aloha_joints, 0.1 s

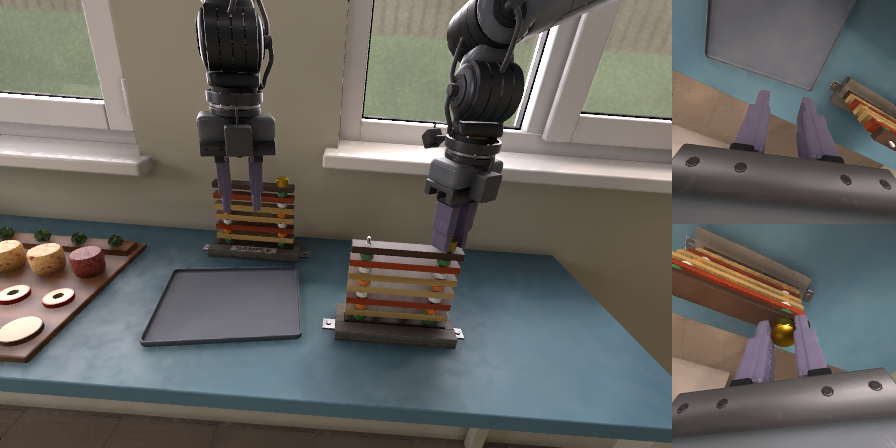R joints 80 15 -117 119 -68 -22 -22, 276 -59 186, 0 0 -100, 55 -83 0, 24. L joints 72 60 -103 134 -75 -26 0, 276 252 223, 0 0 -100, 32 -95 0, 30. Torso joints 556. Base. Camera -188 110 429, 89 0 -45, 4 -100 6
[1.259, 1.045, -1.793, 2.334, -1.308, -0.446, -0.003, 0.32, 1.403, 0.265, -2.045, 2.069, -1.180, -0.385, -0.388, 0.25, 0.556, 0.000, 0.000, 0.000]

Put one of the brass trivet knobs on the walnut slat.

[1.260, 1.045, -1.793, 2.334, -1.309, -0.446, -0.002, 0.32, 1.368, 0.280, -2.010, 2.064, -1.215, -0.402, 0.053, 0.00, 0.556, 0.000, 0.000, 0.000]
